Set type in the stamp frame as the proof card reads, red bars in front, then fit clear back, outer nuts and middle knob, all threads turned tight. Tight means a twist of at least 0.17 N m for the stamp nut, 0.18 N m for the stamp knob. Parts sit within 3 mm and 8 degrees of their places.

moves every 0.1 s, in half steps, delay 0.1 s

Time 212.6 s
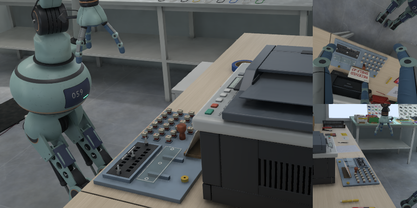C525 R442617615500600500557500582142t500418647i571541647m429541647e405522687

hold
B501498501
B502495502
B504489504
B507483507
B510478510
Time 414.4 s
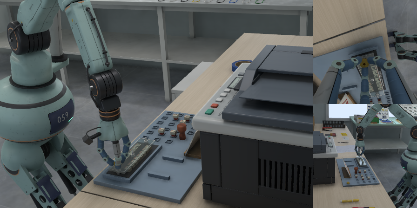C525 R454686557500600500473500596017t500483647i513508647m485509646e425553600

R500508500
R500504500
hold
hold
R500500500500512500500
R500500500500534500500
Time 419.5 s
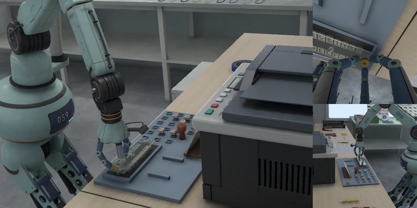C525 R454687557498600500451499413031t500477647i520512646m479512647e426554599

R500500500503386499500
R500500500503386499500
R500500500502386501500
R500500500502386501500
R500500500503386499500
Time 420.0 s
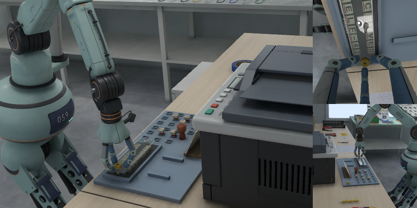C525 R454687557498600500553501415031t500477647i520512646m479512647e426554600

R500500500503388499500
R500500500503386499500
R500500500503386499500
R500500500502386501500
R500500500500388500500
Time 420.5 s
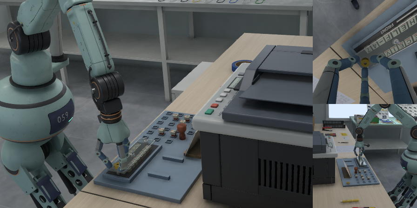C525 R454687557499600501600501507031t500477647i520512646m479512647e426554599

R500500500503386499500
R500500500503388499500
R500500500502388501500
R500500500502386501500
R500500500503386499500
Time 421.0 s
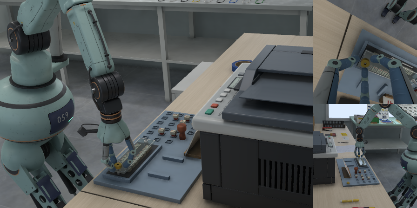C525 R454687557498600500542501591031t500477647i520512646m479512647e426554599

R500500500501394498500
R500500500500434500500
R500500500500478500500
hold
R500500500500500500500
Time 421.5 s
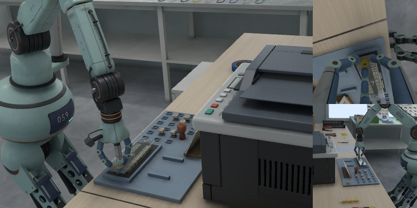C525 R454687557498600500471500596031t500477647i520512646m479512647e426554600

Rt500505500i497498501m505497500
R500500500500504500500
R500500500500508500500t500505500i496497500m505497500
R500500500500518500500m502499499
R500500500500532500500t500506497i492495496m509495496
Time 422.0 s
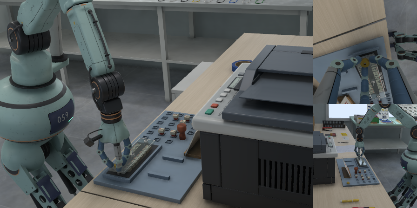C525 R454687557498600500475500597022t500482647i517510647m484509647e426554600

R500500500500566500500t500511495i486492493m515492492
R500500500498596499500t500506497i492496496m509494495
R500500500497610501500t500507497i490496495m510493494
R500498500499614502500t500508496i488495494m511491493
R500498500500614500500t500510495i486494493m513490492
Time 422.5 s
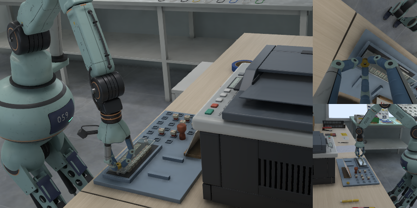C525 R454687557498600500550501587017t500484646i515507646m486509646e426554599

R500500500498614499500t500512494i484493491m516489490
R500498500497614501500t500514493i482492490m518488489
R500498500499612502500i481492489m519487488
R500498500499614502500
R498498499497614501500
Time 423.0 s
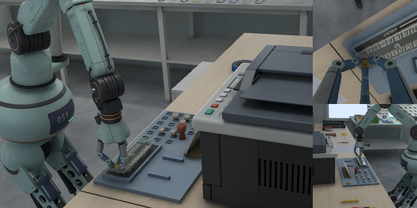C525 R454687557499600501600501497016t500484646i514507645m486509646e426554599

R500498500497612501500m518487488
R500498500498614499500
R498498499500614500500
R498498499499616502500
R498498499497612501500
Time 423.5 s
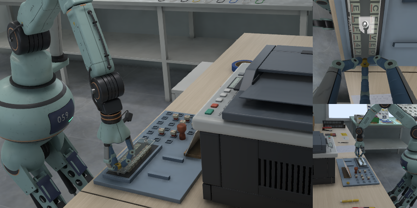C525 R454687557499600501545502411016t500484646i514507645m486508646e426554599

R498498499497614501500i481494490
R498498499499614502500
R498498499499614502500
R498498499497612501500
R497498501497614501500
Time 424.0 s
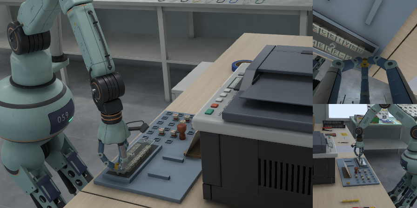C525 R454687557499600501444500417016t500484646i514507645m486508646e426555599

R497498501497616501500
R497498501499612502500
R497498501499614502500
R499498502497614501500
R499498502497612501500
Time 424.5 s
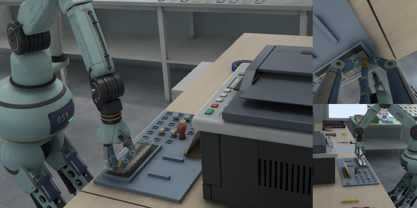C525 R454687557499600501401499511016t500484646i514507645m485508646e426555599

R499498502499606502500
R499498502499566502500
hold
R500498500500504500500t500511494i485495492m515489490
Rt500513493i483494491m517488489
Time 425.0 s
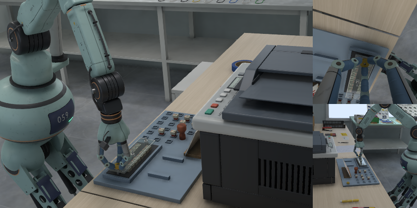C525 R454687557499600500425499566016t500484646i514507645m485508646e426554599

Rt500511494i485495492m516489490
R500498500500498500500t500507497i491497496m510493495
R499498502500496500500t500502499i497499499m504497498
R500496500500492500500t500499500i501500500m499501500
R500496500500482500500t500497500i503501500m498502500
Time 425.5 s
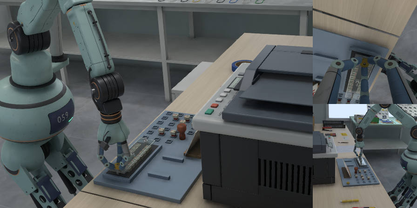C525 R454687557499600501424499564018t500483646i514508646m484508647e426554599

R500496500500468500500t500496500i503502500m497502500
R499498502502434501500
R499500502503402499500i502501500m498501500
R500502500503390499500t500498500i502501500m498501500
R500500500501388498500i502501501m499501500
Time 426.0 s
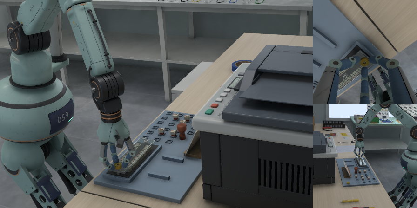C525 R454687557499600501401498511026t500479646i518510646m481510647e426554600

R500500500501388498500i502501501m499501500
R498500499503388499500
R498500499503386499500i501501500
R500500500503386499500t500499501
R500500500503386499500
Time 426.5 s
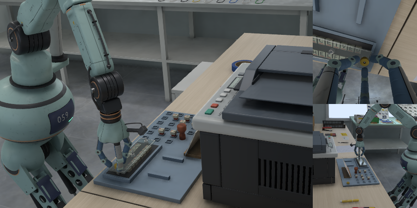C525 R454687557499600501443500418030t500477646i520511647m480511647e426554599

R500500500503388499500
R500500500501386498500
R500500500501386498500
R500500500502386501500
R500500500502388501500
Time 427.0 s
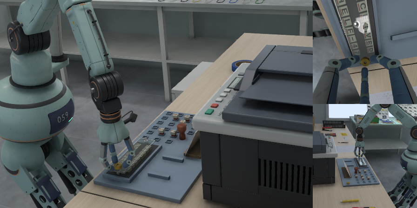C525 R454687557499600501545501411031t500476647i520512646m480511647e426554600

R500500500503386499500
R500500500503386499500
R500500500503386499500
R500500500503386499500
R500500500503386499500
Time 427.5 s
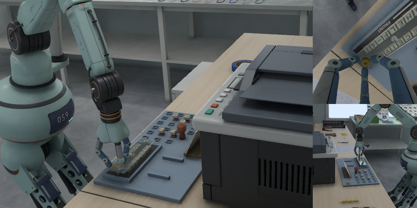C525 R454687557498600501600502497031t500476647i520512646m480511647e426554599

R500500500501386498500
R500500500501386498500
R500500500502386501500
R500500500502386501500
R500500500503386499500
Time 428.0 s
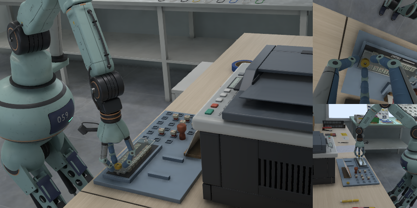C525 R454687557498600501551500586031t500476647i520512646m480511647e426554599

R500500500501386498500
R500502500501394498500
R500500500501432498500
R500500500500476500500
hold
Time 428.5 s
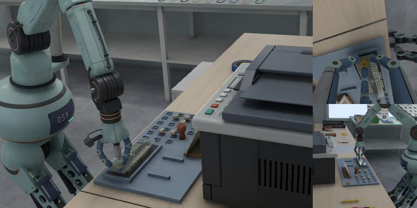C525 R454687557499600501470499595031t500476647i520512646m480511647e426554599

hold
Rt500506500i496497500m505498500
R500502500500504500500
R500502500500508500500t500506500i496498500m505498500
R500502500500518500500t500502499i499500499m501499499
R500500500500532500500t500507496i493496496m508495495
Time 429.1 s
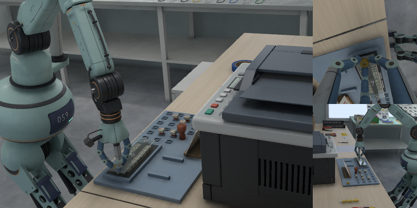C525 R454687557499600500473499596022t500482647i517509647m483510647e426554599

R500500500500564500500t500509495i490494495m511493494
R500500500499598502500
R500498500499610502500t500511495i487494493m514490492
R501498498497612501500t500514494i484492491m517488490
R501498498497614501500t500516492i481491489m519486488
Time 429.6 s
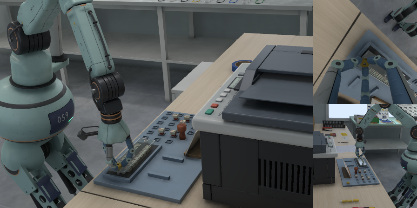C525 R454687557498600501540500592017t500484646i514507645m486510645e426555599

R500498500497614501500t500517491i478490487m521485486
R500498500499614502500t500518490i477489485m522484484
R501498498500614500500
R499498497497614501500t500517490i478491486m521484485
R498498499497614501500t500517491i478492487m520484486
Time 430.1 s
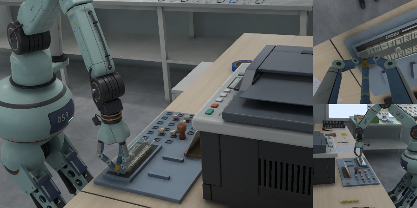C525 R454687557499600501600501508015t500485646i514506645m486510645e426555599

R498498499497614501500
R499498497499614502500t500516491m519484486
R499498497499612502500m519484487
R497498498497612501500i479492487m518485487
R497498498497616501500
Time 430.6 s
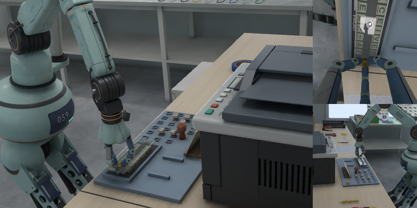C525 R455688557498600501555502417016t500485646i514507645m486509645e426555599

R497498498497616501500m519485487
R498498499499614502500
R498498499499612502500i478493487m519484486
R497498498497612501500
R497498501497614501500
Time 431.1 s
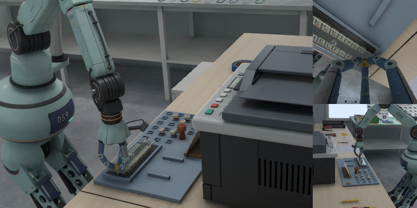C525 R455688557499600501453501412016t500484646i513507644m486509646e426555599

R497498501499614502500
R497498501499614502500
R497498501498614503500
R499498502498614503500
R499498502497614501500
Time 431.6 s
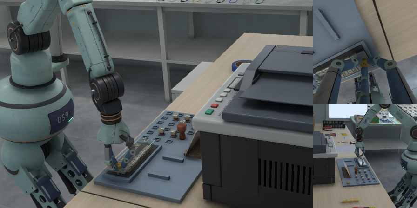C525 R454688556499600501400499500016t500484646i512507644m485508646e426555599

R499498502497606501500
R499498502499566502500
R502498501500524500500m522486485
Rt500514493i483493490m519488488
Rt500512494i485494492m516489490
